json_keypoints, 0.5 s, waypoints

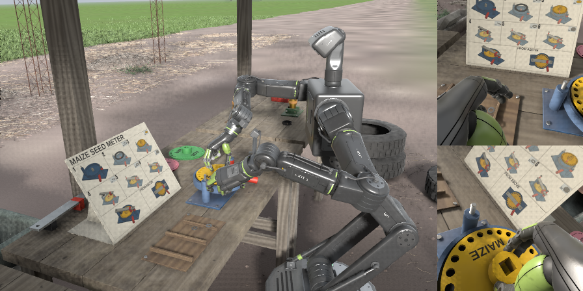R 452 125 97, -5 24 -97, 96 27 2, 40, tips 15 19 124, 24 75 125, 5 74 125, -10 43 56, -22 42 51. L 398 380 142, 10 -58 -81, -99 -16 0, 85, tips 15 3 124, 23 -96 125, 6 -97 125, -10 -40 66, -21 -39 60. Base. Camera 296 1534 714, 10 -93 -35, -99 -10 -2
{"right": {"points": [457.2, 95.4, 213.4, 422.6, 116.3, 96.5, 480.6, 132.7, 97.8], "thumb": [15.0, 19.1, 124.2], "index": [23.6, 74.6, 125.4], "middle": [5.4, 74.1, 125.2], "ring": [-10.1, 43.0, 55.9], "little": [-21.9, 41.6, 51.0]}, "left": {"points": [386.4, 449.8, 239.2, 346.5, 371.6, 142.1, 449.9, 388.7, 142.4], "thumb": [14.8, 3.3, 124.2], "index": [23.5, -96.5, 125.2], "middle": [6.5, -96.6, 125.4], "ring": [-9.7, -40.2, 66.2], "little": [-21.4, -39.1, 59.7]}, "base": [0.0, 0.0, 0.000]}

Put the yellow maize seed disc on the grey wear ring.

{"right": {"points": [456.9, 95.4, 200.8, 421.3, 116.2, 83.9, 481.5, 133.2, 85.3], "thumb": [14.9, 16.9, 124.2], "index": [23.6, 76.8, 125.4], "middle": [5.5, 76.3, 125.3], "ring": [-10.2, 43.2, 55.7], "little": [-21.3, 40.9, 51.3]}, "left": {"points": [386.0, 449.9, 239.3, 346.0, 371.7, 142.1, 449.9, 388.9, 142.6], "thumb": [15.1, 3.3, 124.1], "index": [23.4, -96.1, 125.9], "middle": [6.5, -96.1, 125.2], "ring": [-9.7, -40.3, 65.5], "little": [-21.0, -39.1, 59.0]}}
